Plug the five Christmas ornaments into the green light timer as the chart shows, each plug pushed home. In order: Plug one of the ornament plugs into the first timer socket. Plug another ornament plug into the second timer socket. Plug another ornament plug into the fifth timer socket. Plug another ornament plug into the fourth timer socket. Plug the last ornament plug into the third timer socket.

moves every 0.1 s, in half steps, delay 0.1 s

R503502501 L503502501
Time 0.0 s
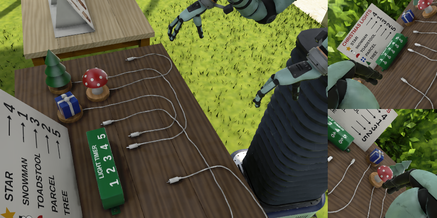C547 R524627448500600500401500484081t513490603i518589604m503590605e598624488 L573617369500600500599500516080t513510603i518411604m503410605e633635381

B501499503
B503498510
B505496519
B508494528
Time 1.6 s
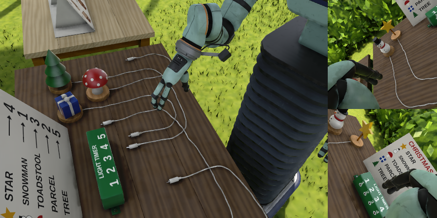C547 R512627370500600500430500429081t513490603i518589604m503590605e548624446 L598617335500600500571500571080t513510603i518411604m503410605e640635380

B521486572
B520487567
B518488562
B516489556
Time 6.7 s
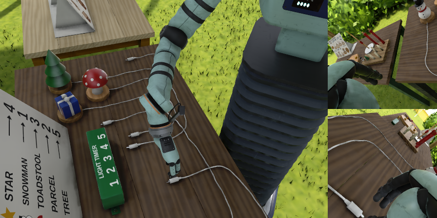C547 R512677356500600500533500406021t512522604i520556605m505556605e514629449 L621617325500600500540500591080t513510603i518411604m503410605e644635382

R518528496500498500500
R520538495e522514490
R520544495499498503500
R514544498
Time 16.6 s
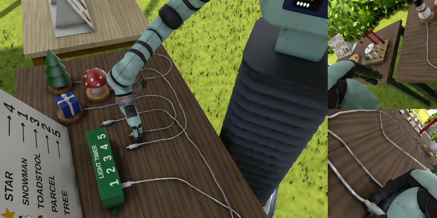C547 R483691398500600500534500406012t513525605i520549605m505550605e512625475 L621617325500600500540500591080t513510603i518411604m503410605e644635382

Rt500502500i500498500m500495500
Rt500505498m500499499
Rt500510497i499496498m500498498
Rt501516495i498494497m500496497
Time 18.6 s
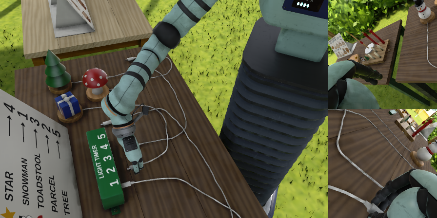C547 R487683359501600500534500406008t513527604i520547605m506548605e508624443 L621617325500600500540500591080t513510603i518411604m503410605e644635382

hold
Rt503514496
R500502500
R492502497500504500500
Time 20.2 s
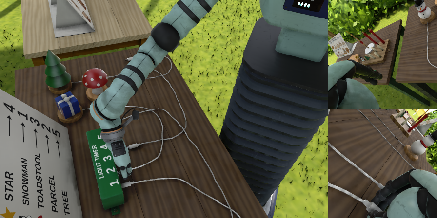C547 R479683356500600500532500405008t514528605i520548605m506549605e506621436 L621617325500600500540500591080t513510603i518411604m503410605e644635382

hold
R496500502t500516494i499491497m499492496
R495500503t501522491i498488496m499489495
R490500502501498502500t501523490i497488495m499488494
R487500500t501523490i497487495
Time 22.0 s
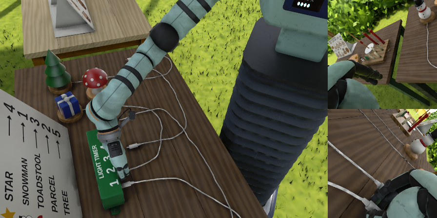C547 R476683356500600500533500406011t517527605i523550606m507551606e506620434 L621617325500600500540500591080t513510603i518411604m503410605e644635382

R506486504t500498499i500502499m500502499
R510472508t499495500i500507500m500505500
R514466525t498495500i498507500m499505500
R516468543500498500500t497497500i498504500
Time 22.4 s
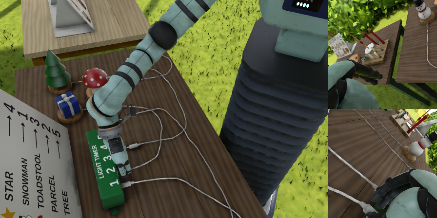C547 R478677358499600500533500406020t516524604i523556606m507556606e504620441 L621617325500600500540500591080t513510603i518411604m503410605e644635382

R516486568i498500500m499501500
R514506586m499500500
R513514584i499499500
R511514576499498498500
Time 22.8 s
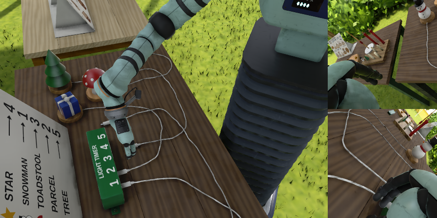C547 R481677375499600500534500406021t514523604i521556606m506557605e505622459 L621617325500600500540500591080t513510603i518411604m503410605e644635382

R511510561
R509508544e511504537
R504506522
R502504508
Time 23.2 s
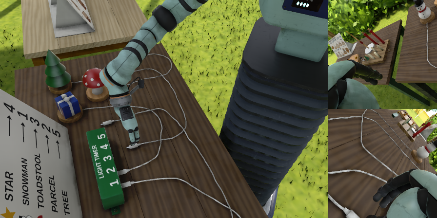C547 R482678385500600500535500406021t513523604i520556606m506557605e507623468 L621617325500600500540500591080t513510603i518411604m503410605e644635382

hold
hold
R505512502
R508526503
R508536503
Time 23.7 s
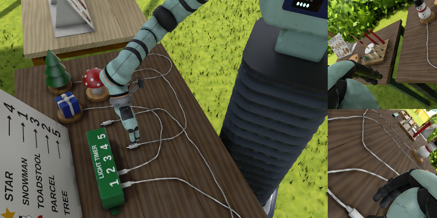C547 R482680385500600500535500406021t513523604i520556606m506557605e508624468 L621617325500600500540500591080t513510603i518411604m503410605e644635382

R508540503
R505538502
R503532501
R501524502
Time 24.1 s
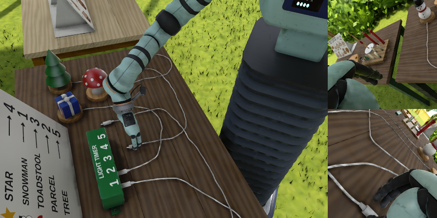C547 R483689386500600500535500406021t513523604i520556606m506557605e510627465 L621617325500600500540500591080t513510603i518411604m503410605e644635382

R503516501
R503508501
hold
hold
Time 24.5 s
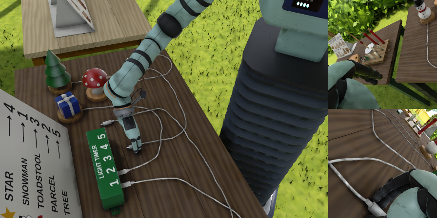C547 R483691386500600500535500406021t513523604i520556606m506556605e511627464 L621617325500600500540500591080t513510603i518411604m503410605e644635382

hold
Rt499504501i500494500m500495500
R501504502503500501500
Rt499504500i500493500m500495500
Rt500506500i499492500m500495500
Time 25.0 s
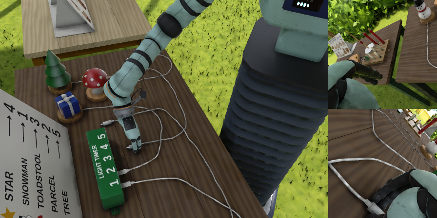C547 R483691385500600500535500406014t513526605i521552606m506552605e511627464 L621617325500600500540500591080t513510603i518411604m503410605e644635382

Rt500506500i499492499m500495500
Rt500501500i499491499m500494500
Rt501506498i499494498m499498499
Rt501512496i499493497m499496497
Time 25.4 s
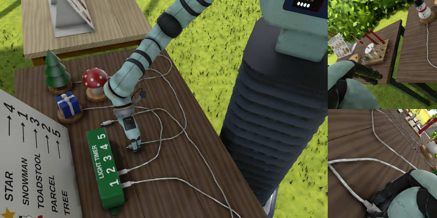C547 R483691385500600500535500406009t512526605i521548607m506548606e511627464 L621617325500600500540500591080t513510603i518411604m503410605e644635382

Rt502517493i498493496m499495496
Rt502516494
R500498504i498491497
R498486505t502513496
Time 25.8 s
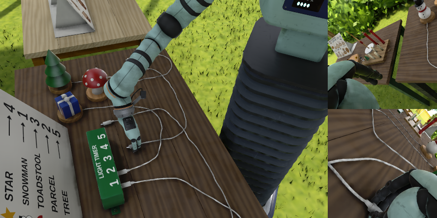C547 R483691386500600501535501406008t513529604i521549606m505549605e511627464 L621617325500600500540500591080t513510603i518411604m503410605e644635382

R491472504
R482462508
R475466512
R474482514
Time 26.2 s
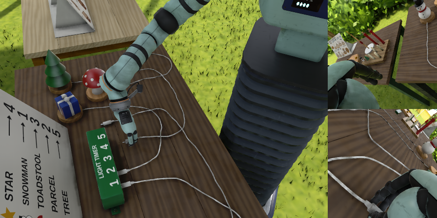C547 R479684388500600501535501406008t512528604i521548606m505549605e507624467 L621617325500600500540500591080t513510603i518411604m503410605e644635382

R478492510
hold
hold
hold
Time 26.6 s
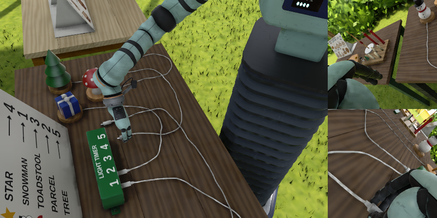C547 R476683389500600501535501406008t512528604i521548606m505549605e506623467 L621617325500600500540500591080t513510603i518411604m503410605e644635382

R493500499500502500500
R483500497497504499500
R480500494498504501500
R481502493
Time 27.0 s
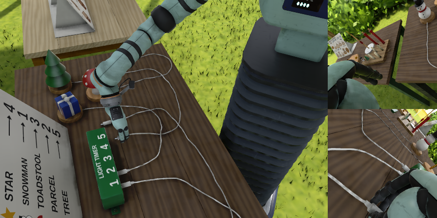C547 R473683388500600500533500405008t512528604i521548606m505549605e505622465 L621617325500600500540500591080t513510603i518411604m503410605e644635382

R484500494500502500500
R487500495
R488500497
R491500500501498502500
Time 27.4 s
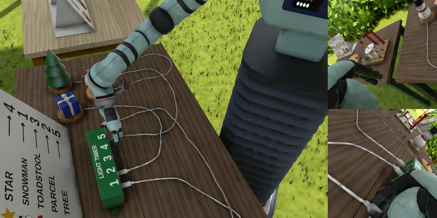C547 R469683386500600500532500405008t512528604i521548606m505549605e504621461 L621617325500600500540500591080t513510603i518411604m503410605e644635382

R493500499
R493502499500498500500
Rt501515495m500495498
hold
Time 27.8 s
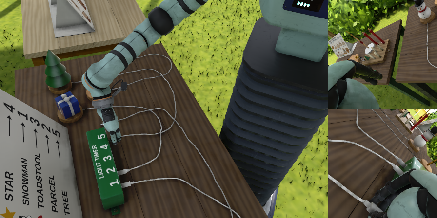C547 R468683386500600500533500406008t513528604i521548606m505549605e503621460 L621617325500600500540500591080t513510603i518411604m503410605e644635382

hold
R494500501t501520492i496488495m499492497
R491500500t502524490i496486494m499490496
R488502499m499489495
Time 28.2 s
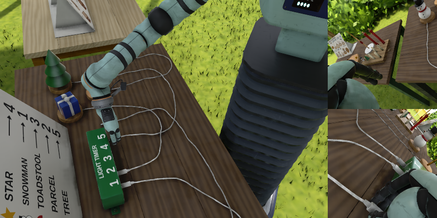C547 R468683386501600500534500406007t513529604i520548606m505550605e503621459 L621617325500600500540500591080t513510603i518411604m503410605e644635382

R486502498
R483500497
R481502498
R484502499499500503500
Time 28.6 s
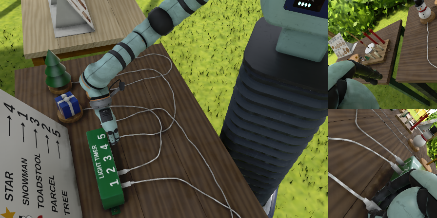C547 R466682386501600500534500406007t515530604i521549606m506550605e502620457 L622617325500600500540500591080t513510603i518411604m503410605e644635382

hold
Rt498522490i496484493
hold
R492502502t498516493i498487495m499491496
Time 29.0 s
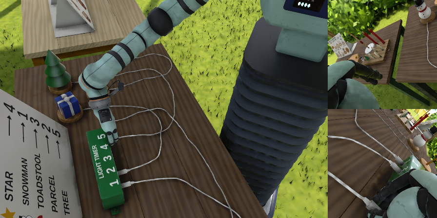C547 R466683386500600500534500406007t515530604i519550606m506550605e502620457 L622617325500600500540500591080t513510603i518411604m503410605e644635382

R498502501500500500500t500506498i500496499m500497499
R503500503t500499500i501500500m500501500
R503500503t501499500i500502500
R503498503t500499500i500502500m500502500
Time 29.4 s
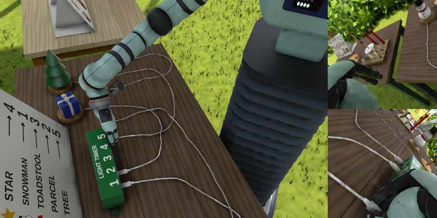C547 R466683386500600500534500406011t515528604i521551607m506551606e502620458 L621617325500600500540500591080t513510603i518411604m503410605e644635382

R509486505t500498500i500502500m500502500
R510472508t500495500i500506499m500505499
R508466527500498500500t498495500i499506499
R506470550500496500500i499504499m500503500
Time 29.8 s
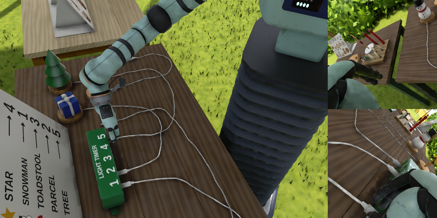C547 R467677389500600500535500406019t515524604i520556606m506556605e502619464 L621617325500600500540500591080t513510603i518411604m503410605e644635382

R500490575500494500500t498498500i500500499
R493510589499492498500i500499500
R481516582499492498500i500499500
R470514564500492500500
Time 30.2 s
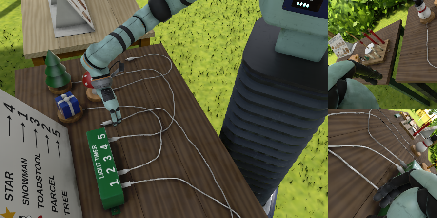C547 R465677406500600499539499408022t513523604i520557605m506557605e503617476 L621617325500600500540500591080t513510603i518411604m503410605e644635382

R464510532
R464504503502496499500
R479500497
R493500499
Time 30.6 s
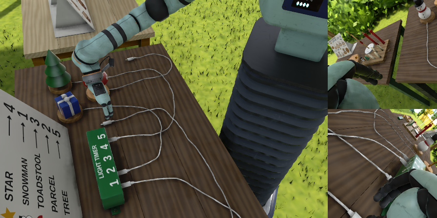C547 R458678409501600500543499410022t513522604i520556605m506557605e500615471 L621617325500600500540500591080t513510603i518411604m503410605e644635382

hold
R503500503
hold
hold
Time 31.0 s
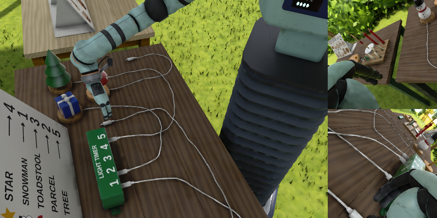C547 R457678410500600500543500409022t513522604i520556605m506557605e500615471 L621617325500600500540500591080t513510603i518411604m503410605e644635382

R503514501
R505528502500502500500
R506536504499504503500
R506540504499504503500
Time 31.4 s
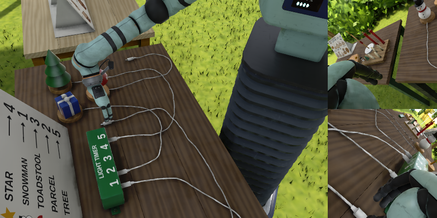C547 R458684410500600500541500409022t513522604i520556605m506557605e501617470 L621617325500600500540500591080t513510603i518411604m503410605e644635382

R503536503
R504530498
R503524501
R503516501
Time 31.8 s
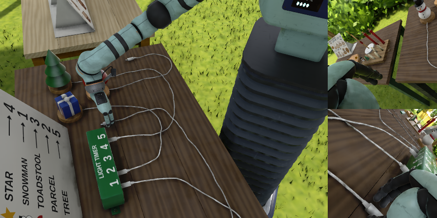C547 R458690410500600500540500409022t513522604i520556605m506557605e503619466 L621617325500600500540500591080t513510603i518411604m503410605e644635382

R503508501
hold
Rt499500500
Rm500499500
Rt499502500i500497500m500497500
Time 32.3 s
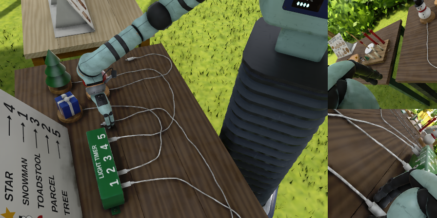C547 R458691410500600500540500409021t513522604i520556605m506557605e503620465 L621617325500600500540500591080t513510603i518411604m503410605e644635382

Rt500504500i500495500m500495500
Ri500495500m500495500
R501504502t500504500i500494500m500495500
Rt500504500i500494500m500495500
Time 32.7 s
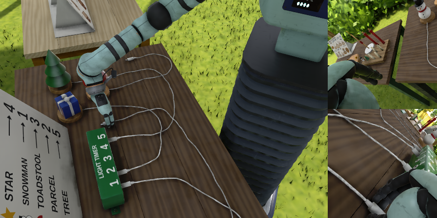C547 R458691410500600499540500409013t513526604i520553606m506551605e503620465 L621617325500600500540500591080t513510603i518411604m503410605e644635382

Rt500504500i500493499m500495500
Rt500499500i500492499m500499499
Rt500503499i499497499m500498499
Rt501509497i499496498m499496498
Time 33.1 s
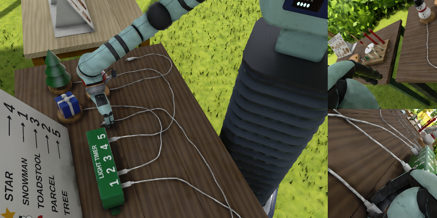C547 R458691410500600499540500409010t513525605i521548606m506549605e503619465 L621617325500600500540500591080t513510603i518411604m503410605e644635382

Rt501515495i498495497m499494497
R501502502t502515495i498493497m499493497
R503492503
R505478502
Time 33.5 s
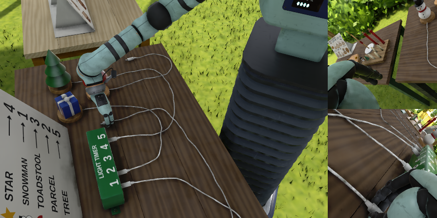C547 R458690410500600500540500409008t513528604i520548605m505548605e503619466 L621617325500600500540500591080t513510603i518411604m503410605e644635382

R511464504i499493498
R521454508t501514496
R538448506500502500500
R552454498
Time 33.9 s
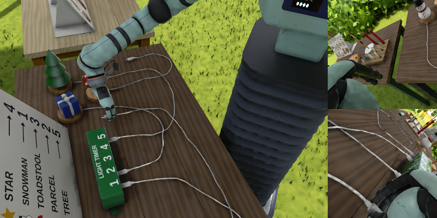C547 R463681411499600500540501408008t513528604i520548606m505548605e504617477 L621617325500600500540500591080t513510603i518411604m503410605e644635382

R548470471499502498500e511502519
R541488441499504498500
R534496427499504498500
R529500425
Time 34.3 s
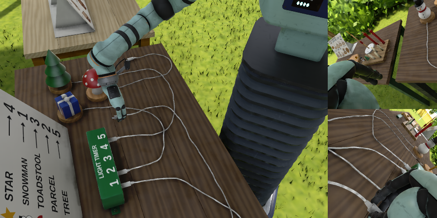C547 R472676400499600500538501407008t513528604i520548606m505548605e505619476 L621617325500600500540500591080t513510603i518411604m503410605e644635382

R529502425499504498500
R528504427
R524514438498502501500
R521524451498502501500
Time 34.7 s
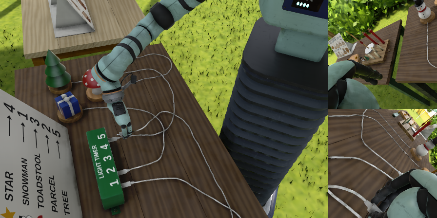C547 R478678385500600500536500407008t513528604i520548606m505548605e505622465 L621617325500600500540500591080t513510603i518411604m503410605e644635382

R514528465
R510524478
R507514490
R504504498
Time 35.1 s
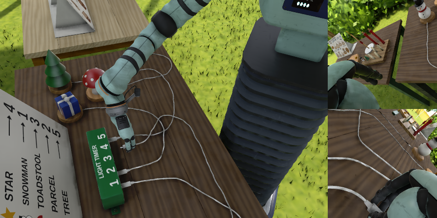C547 R480683379500600500535500406008t513528604i520548606m505548605e507624460 L621617325500600500540500591080t513510603i518411604m503410605e644635382

hold
hold
R493500499
R484498494501498502500
R480498494
